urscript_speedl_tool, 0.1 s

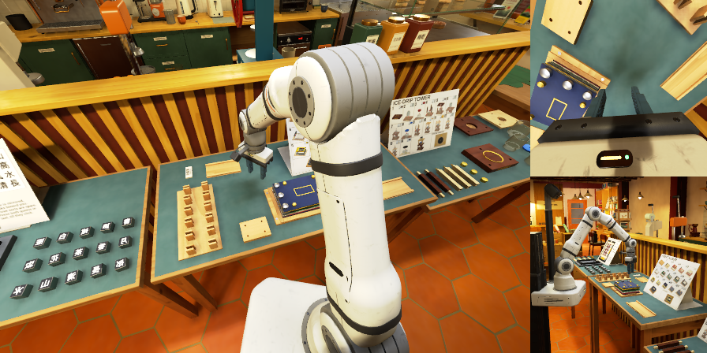R -31 565 512, 1 100 0, -83 1 56, 46. Base. Head 9 49. Camera 667, 0 75 66, 100 0 0

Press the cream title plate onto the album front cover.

speedl(in_tool([0.057, 0.285, -0.001, 0.00, -0.01, -0.76]), a=5)
rq_move(148)
set_base([0.000, 0.000, 0.00])
set_head([0.00, 0.00])
